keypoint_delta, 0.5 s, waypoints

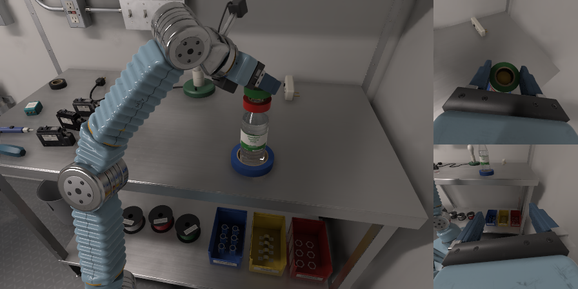R 162 411 -83, 12 21 97, 98 -17 -8, 94. L 88 251 495, 64 58 50, 62 0 -79, 59. Camera 1382, -2 65 76, 100 3 0

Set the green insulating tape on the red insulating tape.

R500500500 L500512500493501508506500493
